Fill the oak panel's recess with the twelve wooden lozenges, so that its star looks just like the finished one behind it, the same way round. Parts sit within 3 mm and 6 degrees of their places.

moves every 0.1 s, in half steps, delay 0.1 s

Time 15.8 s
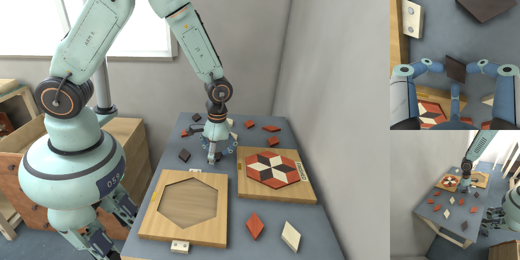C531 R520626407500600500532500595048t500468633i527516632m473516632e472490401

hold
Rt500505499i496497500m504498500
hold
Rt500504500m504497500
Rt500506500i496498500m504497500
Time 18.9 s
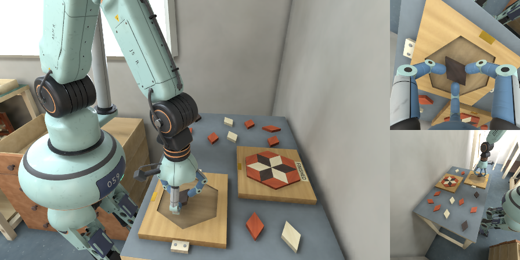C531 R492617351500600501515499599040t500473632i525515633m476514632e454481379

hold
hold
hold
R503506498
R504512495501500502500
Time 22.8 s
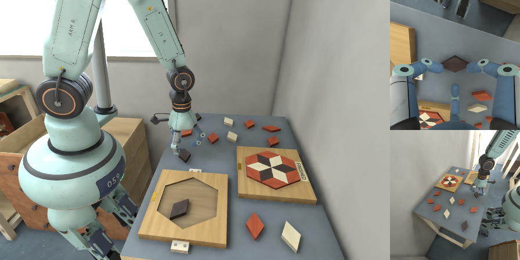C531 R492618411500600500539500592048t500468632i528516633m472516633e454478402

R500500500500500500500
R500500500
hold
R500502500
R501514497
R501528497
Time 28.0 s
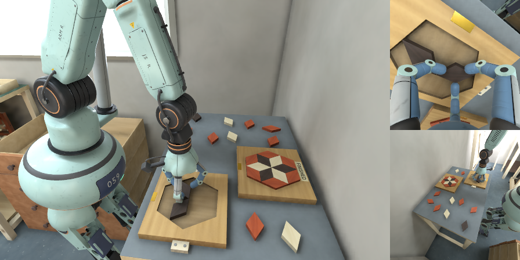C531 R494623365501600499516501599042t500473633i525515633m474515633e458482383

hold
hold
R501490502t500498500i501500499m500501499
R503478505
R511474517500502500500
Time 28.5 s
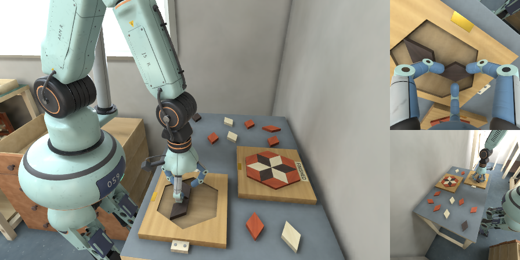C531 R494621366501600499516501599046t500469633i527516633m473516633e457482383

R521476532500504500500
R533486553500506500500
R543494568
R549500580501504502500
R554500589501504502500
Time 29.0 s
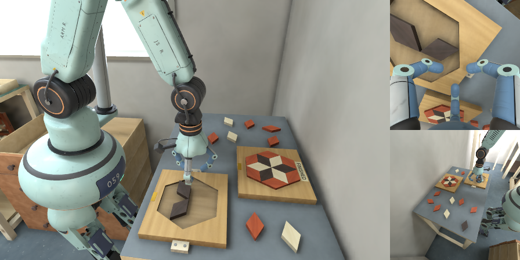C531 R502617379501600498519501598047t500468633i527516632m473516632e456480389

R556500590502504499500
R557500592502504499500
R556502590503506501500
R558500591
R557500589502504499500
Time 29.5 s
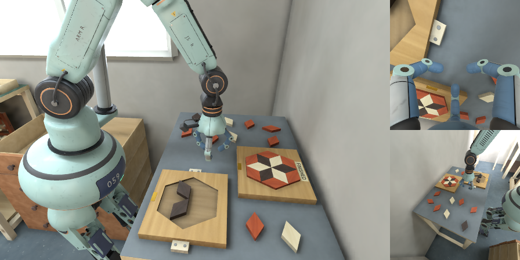C531 R517617404500600499524501597047t500468633i527516632m473516632e464484399

R557500592502504499500
R557500592502504499500
R556500590503504501500
R552500581503506501500
R544502569
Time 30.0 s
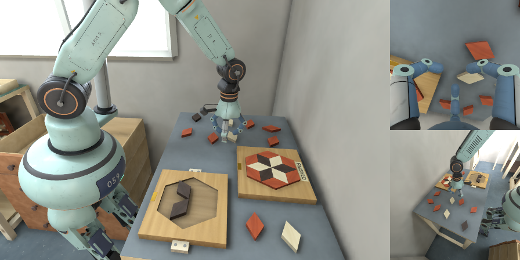C531 R533617429500600500528501596048t500468633i527516632m473516632e473492410

R533504553502504499500
R522504536
R511504517
R503502505500500500500
R500500500
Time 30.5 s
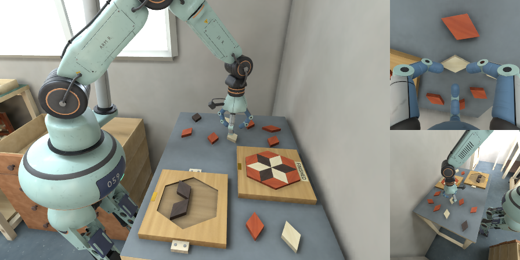C531 R539618440500600500530500595048t500468633i527516632m473516632e478498417

hold
R499502498
R499514498
R499526498
R499532498
R497530499
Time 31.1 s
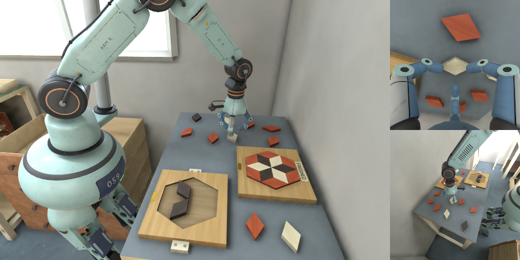C531 R539621439500600500530500595048t500468633i527516632m473516632e480499417

R497524499
R500516500
hold
hold
R500500500t500504500i496498500m504497500
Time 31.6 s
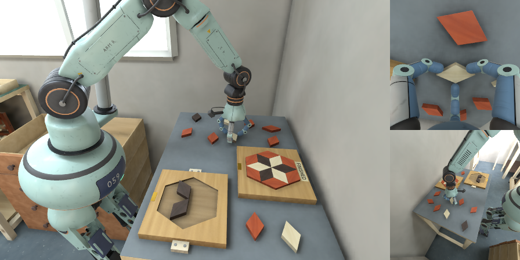C531 R539627439500600500530500595048t500468633i527516632m473516632e482502418

hold
hold
Rt500506500i496498500m504498500
Rt500506500i500501500m500501500
Rt500501499i498499499m502499499
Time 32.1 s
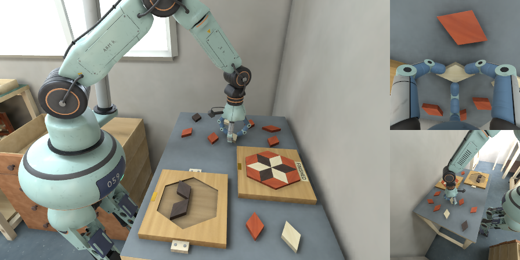C531 R539626439500600500530500595041t500472633i525514633m475514632e482502418

Rt500501498i497498498m503497498
Rm504496498
Ri497499499m504497498
Rm504498499
Ri497500499
R500498500
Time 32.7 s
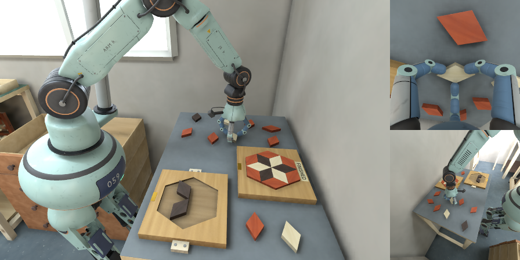C531 R539626439500600500530500595040t500473632i524513632m475514633e482502418

R500490500
R499478498
R496468491500498500500
R492462481
R486462464500496500500
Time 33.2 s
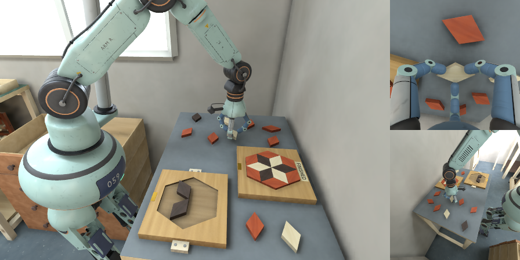C531 R538621438500600500530500596040t500473632i524513632m475514633e480499417

R479470447500496500500
R471482428500496500500
R465494412500496500500
R462500407500496500500
R462500407498496501500
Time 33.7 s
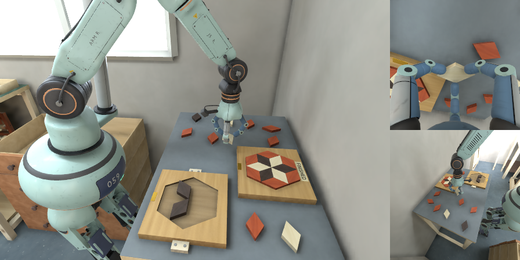C531 R531616419500600501526499597040t500473632i524513632m475514633e473491408

R462500407498496501500
R462500407498496501500
R462500407500496500500
R462500407500496500500
R462498407498496501500
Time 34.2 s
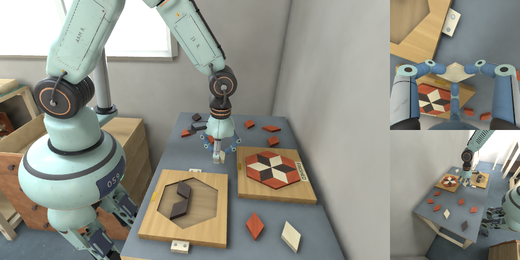C531 R521616394500600501522499597040t500473632i524513632m475514633e466486396

R462500407498496501500
R462500407498496501500
R462500407498496501500
R462500407498496501500
R463500409498496501500
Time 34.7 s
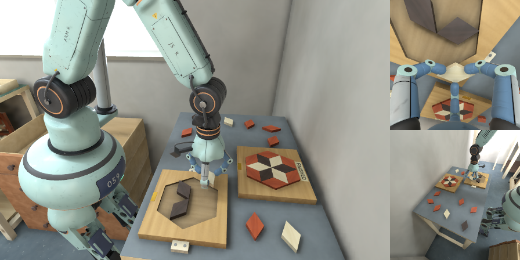C531 R510616368500600501518499598040t500473632i524513632m475514633e461484386

R467502419500496500500
R471506428500496500500
R479508447
R486506464497498499500
R494504480
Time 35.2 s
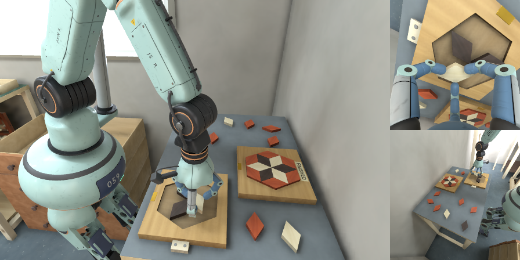C531 R502617349500600501515499599040t500473632i524513632m475514633e458484377

hold
hold
hold
hold
R499506503502500499500
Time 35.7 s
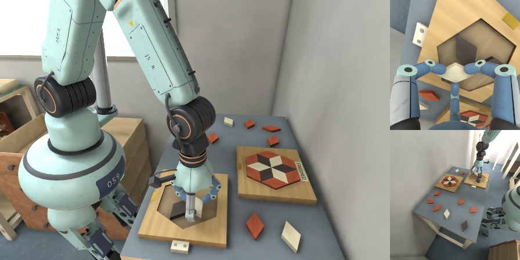C531 R502617347500600500515500599040t500473632i524513632m475514633e458485376

R499512503503498498500
R500516500504498499500
R500516500
R497510499
R496504501
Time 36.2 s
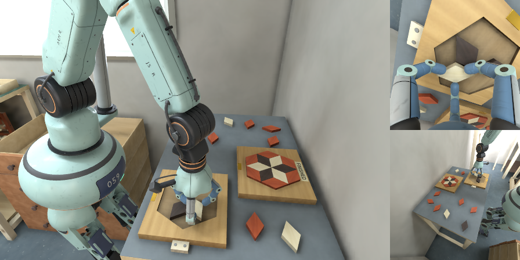C531 R502621347501600502514497599040t500473632i524513632m475514633e460486374

R496502501
R498502501
R500504500
R500508500t500501500i498500499m503499498
Rt500501500i499500500m501500499
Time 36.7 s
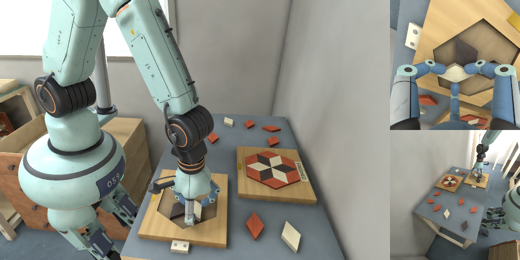C531 R501622347501600502514498599040t500473632i524513632m475514633e460487374

Rt500499500i501501500m499501500
Rt500497500i502501500m498501500
hold
hold
Rt500499500i501501500
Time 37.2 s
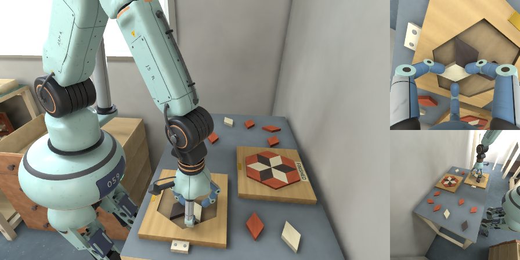C531 R501622347501600502514498599044t500470633i526515632m473515633e461487374

hold
Rm501500500
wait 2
R500490500t500498500i501501500m499501500
R504480499500502500500
R518476495500508500500
R537478490500514500500
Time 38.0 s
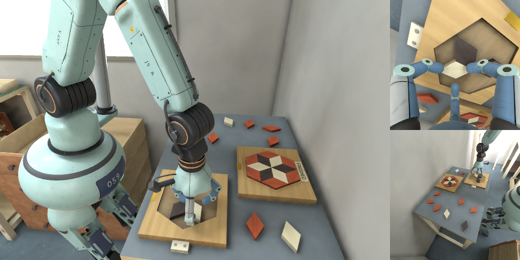C531 R502619347501600502515498599047t500468633i527516633m473516633e460486375

R557488484500516500500
R573498480498516501500
R585500477498516501500
R593500474500516500500
R596500472500516500500
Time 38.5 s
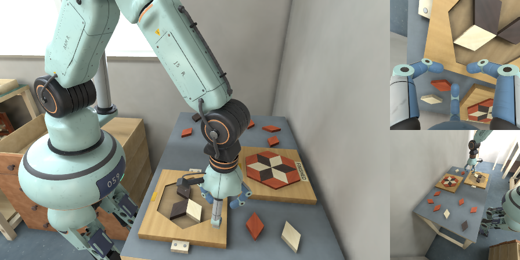C531 R520617342500600502530498595048t500468633i527516633m472516633e466491373

R596502472497516499500
R598502473497518499500
R596500474499516498500
R587500475499516498500
R572500478499516498500
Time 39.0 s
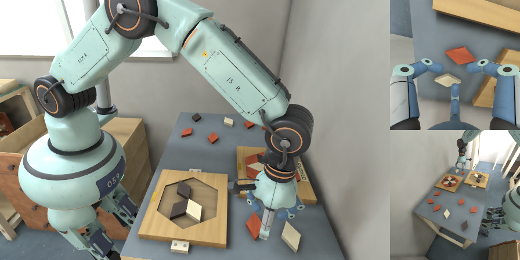C531 R547617335500600501545499589048t500468633i527516633m472516633e480507369

R557502484499514498500
R539506491499512498500
R521504496
hold
hold
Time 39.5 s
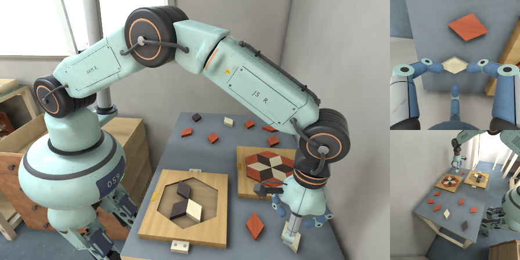C531 R558618332500600500554500584048t500468633i527516633m472516633e487519367

hold
R501514497
R502528496
R502534499
R502532499
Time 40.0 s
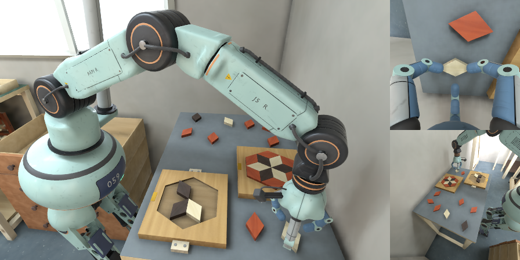C531 R558622331500600500554500584048t500468633i527516633m472516633e488521366

R500524500
R500514500
R500508500
hold
hold
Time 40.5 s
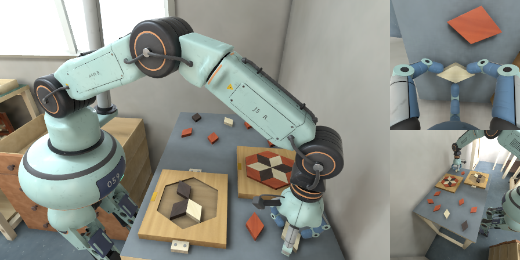C531 R558627331500600500553500585048t500468633i527516633m472516633e489524365

Rt500504500i496497500m504497500
hold
Ri496497500m505497500
Rt500506500i496498500m505497500
Rt500506500i500501500m500500499
Rt500502499i497499499m503499498
Rt500502498i496498498m504497497
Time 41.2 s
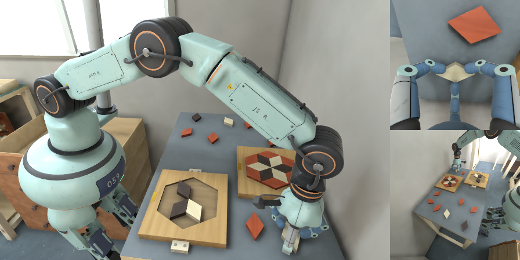C531 R558626331500600500553500584040t500473634i525514633m475514634e489524365

Rm505497498
Rt500501499
Ri496500498
hold
R500498500
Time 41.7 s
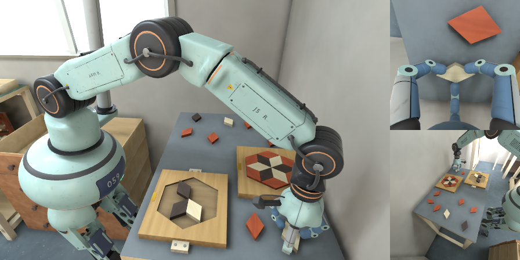C531 R558626331500600500553500585039t500474632i525513633m475514633e489524365

R500490500
R498478501498502501500
R492468506498510501500
R483460511500516500500
R467462519500520500500
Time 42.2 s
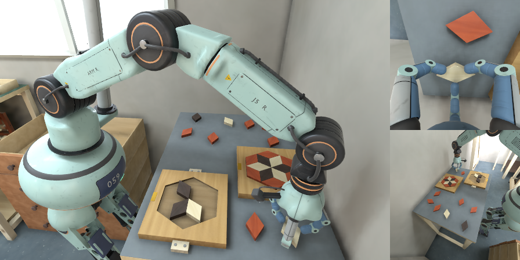C531 R558622332500600500556500583039t500474632i524513633m475514633e488521366

R452468529501522502500
R436482541501522502500
R423494547500520500500
R418498550500520500500
R418500550501522502500
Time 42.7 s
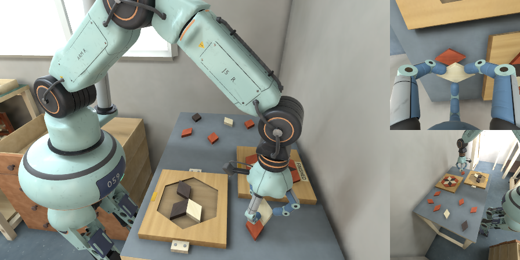C531 R541616342501600500573500569039t500474632i524513633m475514633e478503372

R416500551501522502500
R416500551501520502500
R416500551501520502500
R420500549501520502500
R426502544501522502500
